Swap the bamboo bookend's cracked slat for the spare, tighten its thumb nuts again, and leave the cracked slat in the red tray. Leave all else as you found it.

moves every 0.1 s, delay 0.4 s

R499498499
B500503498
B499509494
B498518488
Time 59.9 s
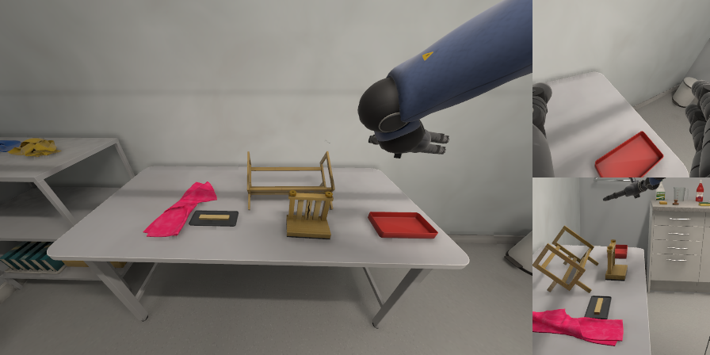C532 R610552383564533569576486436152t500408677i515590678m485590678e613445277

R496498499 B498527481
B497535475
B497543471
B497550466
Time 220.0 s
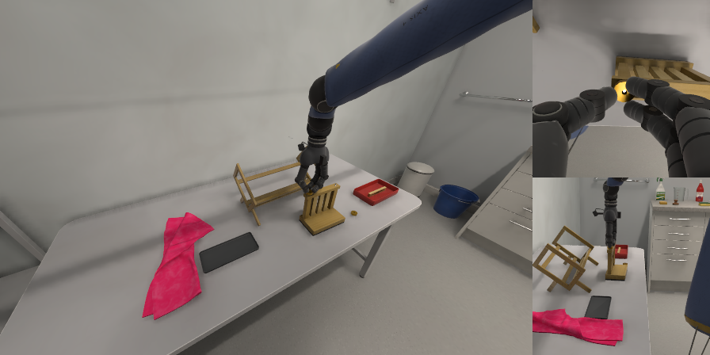C532 R542600390500600500592500540007t500484677i515514677m485514677e594457305

R499505501499552500500e515520511
R499505501500552501500i500504503m500502503e517521510
R500505500500551501500i500505503m500502503e518521509
R500506500500550500500e516521510
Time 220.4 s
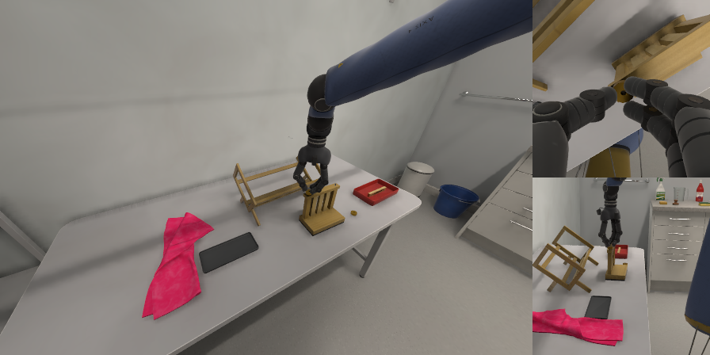C532 R542600391500600500595500468006t500484677i515512677m485514677e602465309

R500506500500549500500m500503502e515521510
R500506499500549500500i500506502e515521508
R501506499500550500500m500504502e514520508
R501506499500551500500i500507503e513520508
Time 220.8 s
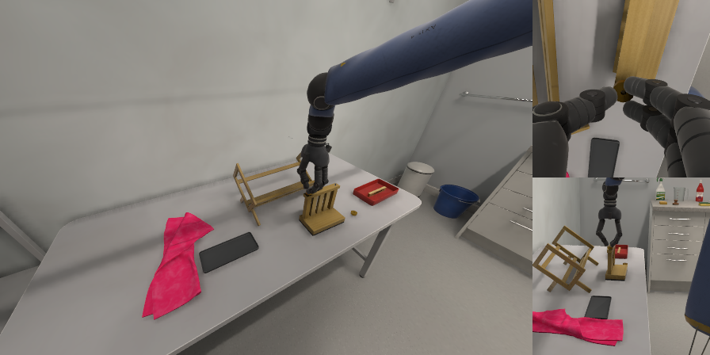C532 R542600391500600500546500411006t500484677i515512677m485513678e608471312

R501506499500549500500e512520508
R501506498500545499500i500507503m500505503e507514506
R500506498500543499500i500508503e504509504
R500506498500545499500e506512505
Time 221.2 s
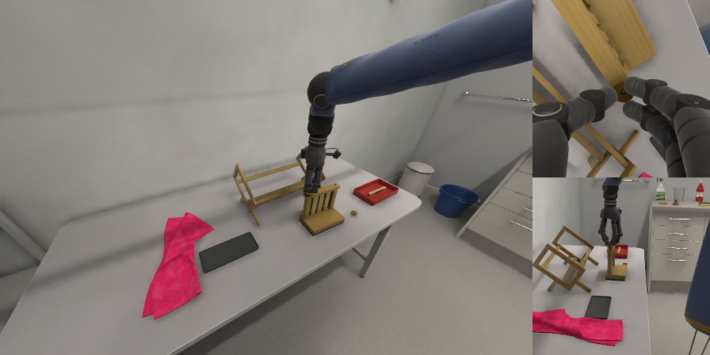C532 R543600391499600500473500404006t500484677i515512677m485513678e614478315

R500506497500548500500i500509503e509517507
R500506497499550500500m500506503e509518507
R500506497499550499500e507518507
R499506497499550499500i500509504e506518508
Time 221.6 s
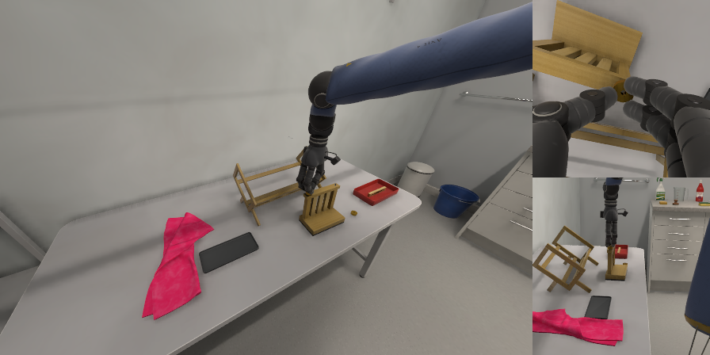C532 R543600391499600500419500442006t500484677i515512677m485513678e617482316

R499506497499548499500i500509503e506517508
R499506497499548499500e505517508
R498507497499548499500e504517507
R498507498499547500500m500505502e504517507
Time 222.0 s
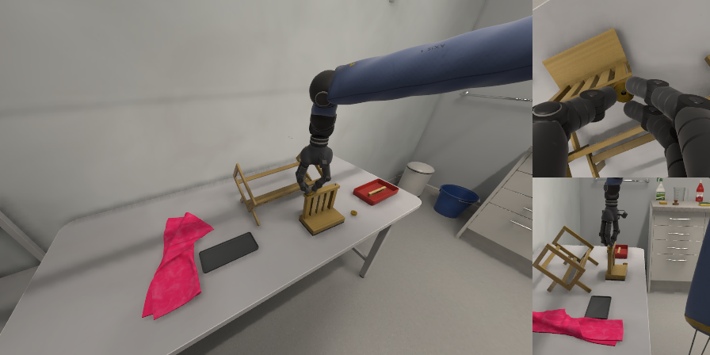C532 R543600390499600501401499512007t500484677i515514678m485514678e621487317

R498504498498540500500e502512506
R499499498498522500500e498501502
R499496499499507499500i500506502
R499496499i500496499e497495499
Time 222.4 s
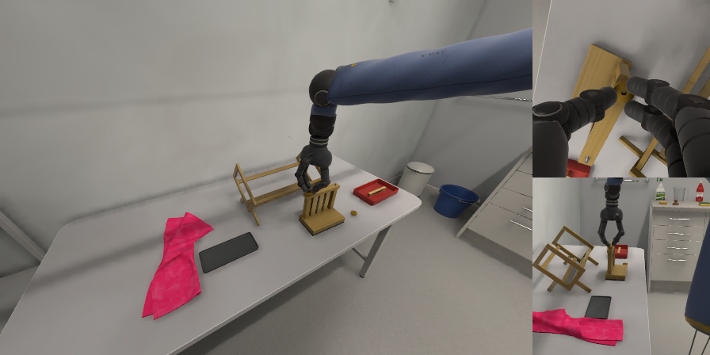C532 R543600390500600501433499574008t500484677i515515678m485515678e624493319

Ri500493498m500499500
Rm500496499
R499498499m500496498
hold
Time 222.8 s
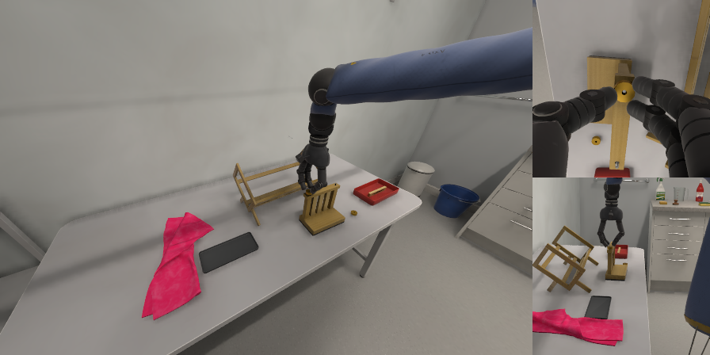C532 R543599389500600500456500590013t500484677i515522680m485518680e623493319

R499499500500499500500t500498500i500501499m500501499
R499499500500484500500t500490500i500509500m500510500
R499499500500465500500t500489500i500510500m500511500
R499499501501456500500m500508500e495490497
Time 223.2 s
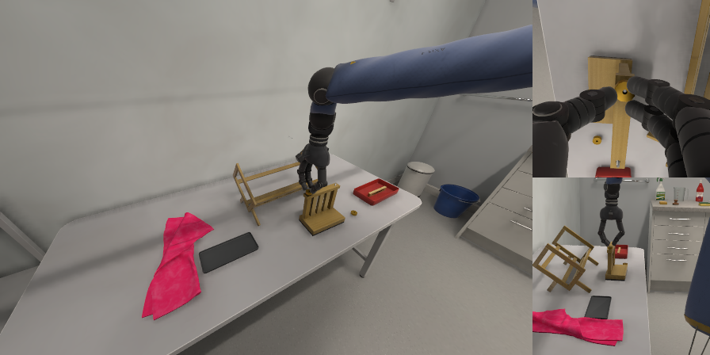C532 R543599389500600500457500590009t500484677i515515679m485515679e623492318

R499499501501453500500
R499499500500452500500
R499499500500451500500e493489497
R499500501501451500500
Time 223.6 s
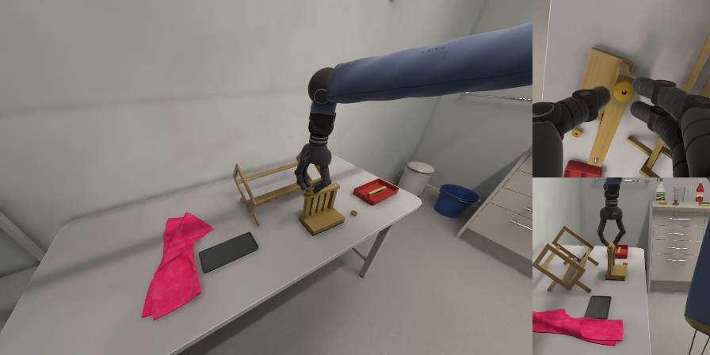C532 R543599389500600500428500570026t500475677i515523678m485524678e622491318

R499499500501452500500e492488496
R499499500500452500500
R498499500501452499500
R498499500501452500500e490487496
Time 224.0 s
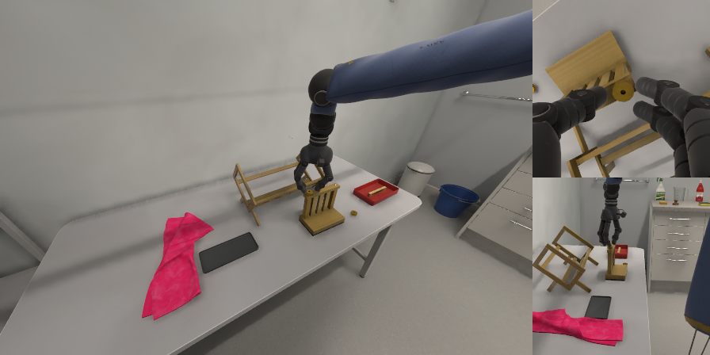C532 R543599390500600500400500503030t500473677i515525678m485525678e619485316

R498499499500451500500
R498498500501452500500
R498499500501452500500e489488496
R498499499500451500500
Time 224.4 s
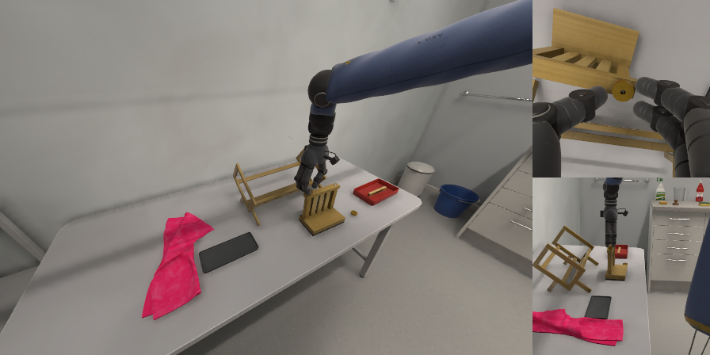C532 R543599390500600500424500435030t500473677i515525678m485525678e616479314

R498499499501452500500
R498499499501452500500e488487495
R498499499501450500500
R498499499501450499500
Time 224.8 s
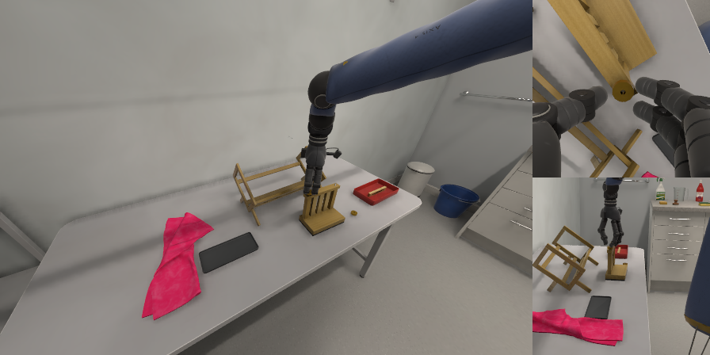C532 R542599391500600500489500401030t500473677i515525678m485525678e611473312

R499499499500450499500e484487495
R498498498500450500500
R498498498500450500500e484486494
R499499498501449500500
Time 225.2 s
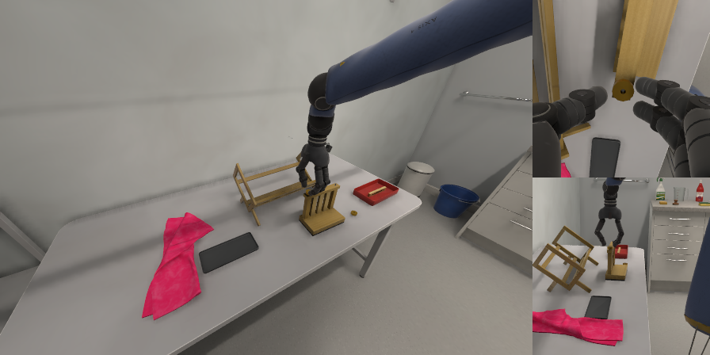C532 R542600390500600500561500420030t500473677i515525678m485525678e605466309

R499499499501450500500
R500500498500451500500e481489495
R499502498500467500500
R498506499500487500500e503507506
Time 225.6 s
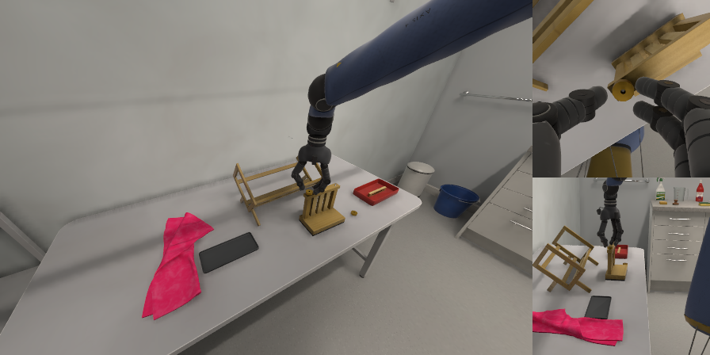C532 R542600390500600500599500486030t500473677i515525678m485525678e597460306

R499506500e513513509
R500503500t500503500i500497500m500497500e512511507
Rt500506500i500494500m500495500e507507505
Rm500495500
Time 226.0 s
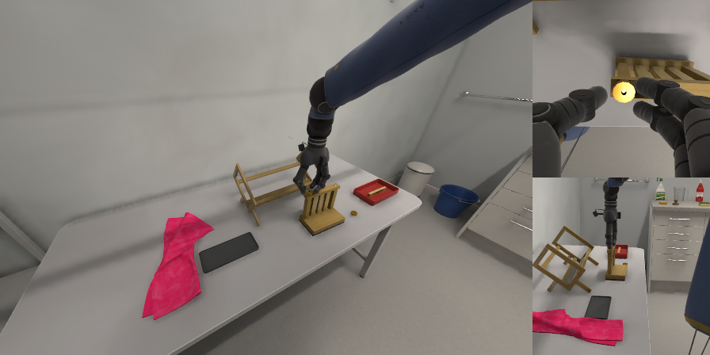C532 R542601390500600500590500543030t500473677i515525678m485525678e590454304

Rt500506500i500494500m500495500
Rt500502499i500498499m500499499
Rt500504498i500496498m500497499
Rt500506497i500494497m500495498
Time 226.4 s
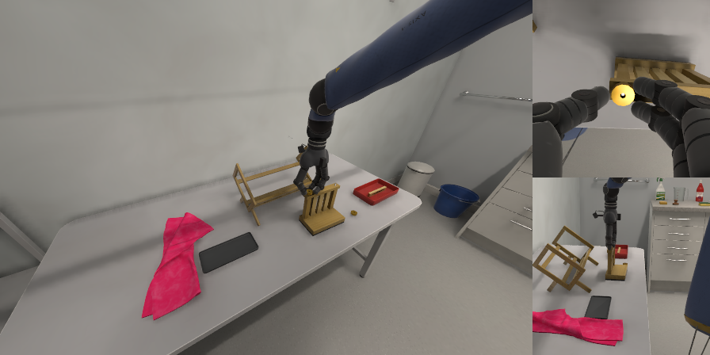C532 R542602390500600500590500543023t500477677i515522678m485522678e594458306

Rt500508497i500494498m500495498
R499499499500502500500
R499499500500517500500t500504499i500497499m500499500e520517509
R499500500500537500500t500502500m500500501
R500501500500547500500m500499500
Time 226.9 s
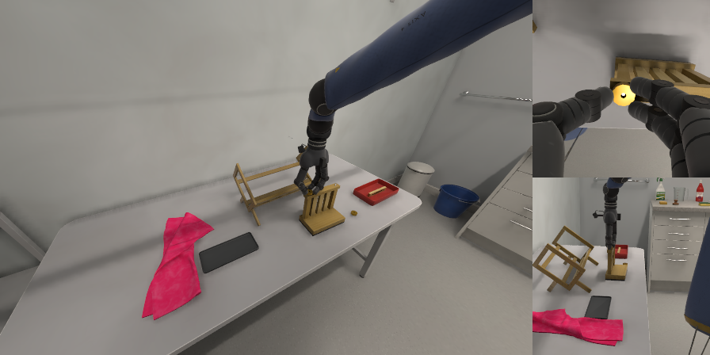C532 R542602390500600500590500543016t500480676i515519678m485519677e594458306

R499500500500550500500i500499500
R499501500499551500500
R500501500499550500500t500502499i500498500
R500501500499550499500e511517509
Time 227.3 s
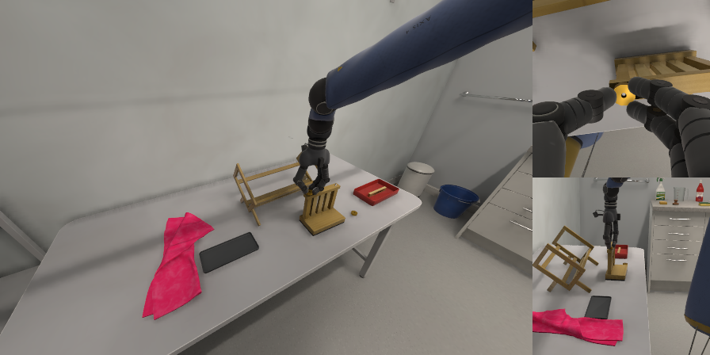C532 R542602390500600500599500517011t500483675i515516677m485518677e601463308

R500501500500551499500m500499500
R499501499500551500500e511517508
R500501499499550500500
R500501499499550500500
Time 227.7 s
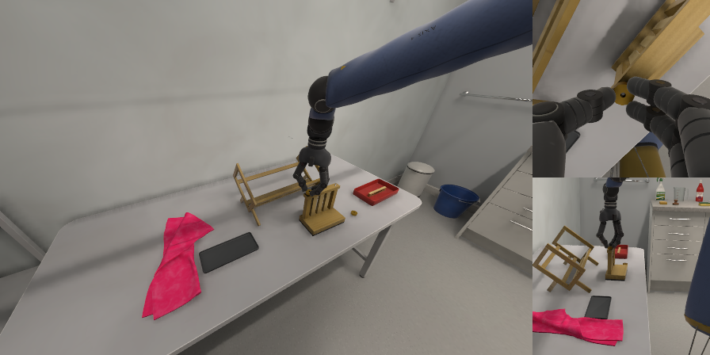C532 R542602390499600500583501444011t500482676i515516677m485517677e608471311

R500501499499549500500e511517507
R500501499500546500500
R499501498500543500500e506512505
R499501498499544500500e503507503
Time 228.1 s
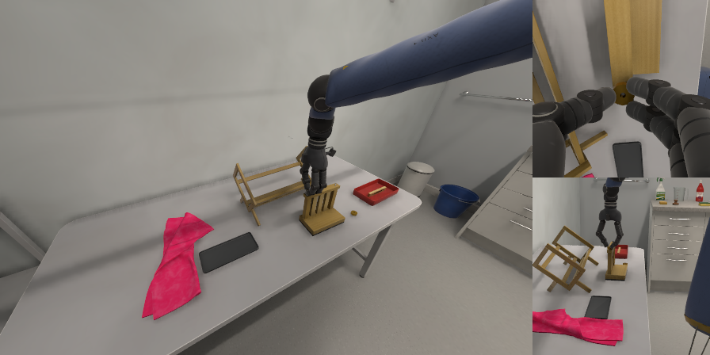C532 R542602391500600500521500402011t500482675i515515677m485517677e613477314

R499501498499547500500
R499501498499548500500
R499501498499548500500e507515506
R499501498500548500500
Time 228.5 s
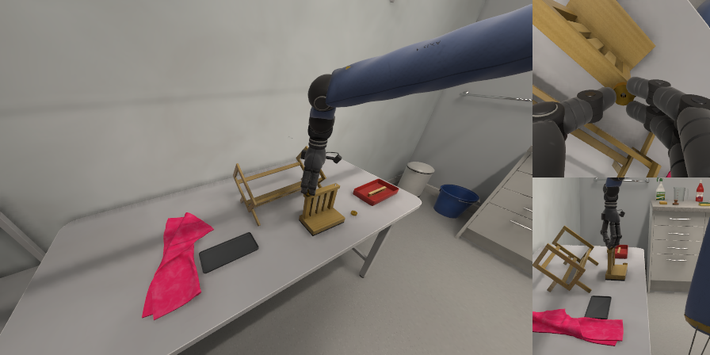C532 R543602391500600501452500412011t500483675i515515677m485517677e617482316

R498501498500548500500
R499501499499548500500i500502501m500496499e506515506
R499501500499549500500i500502501m500497499
R499501500500549500500e504514506
